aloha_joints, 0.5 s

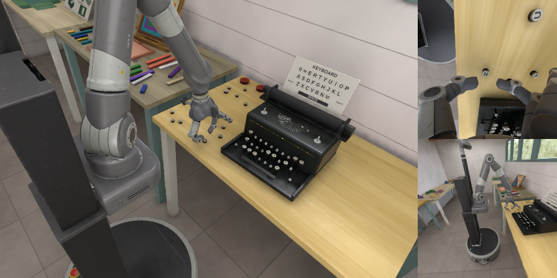R joints -40 22 -32 134 1 28 -12, 451 37 35, 7 -13 -99, 99 15 5, 35, tips 0 -30 158, 30 124 157, 0 28 160, -30 124 157. Torso joints 683. Base. Camera -136 -575 784, 52 53 -67, 74 -67 5
[-0.706, 0.390, -0.554, 2.337, 0.013, 0.490, -0.206, 0.23, 0.000, -0.030, 0.158, 0.030, 0.124, 0.157, 0.000, 0.028, 0.160, -0.030, 0.124, 0.157, 0.683, 0.000, 0.000, 0.000]

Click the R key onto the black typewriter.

[-0.662, 0.432, -0.505, 2.341, 0.072, 0.432, -0.215, 0.13, 0.000, -0.024, 0.158, 0.030, 0.125, 0.157, 0.000, 0.019, 0.160, -0.030, 0.125, 0.157, 0.683, 0.000, 0.000, 0.000]
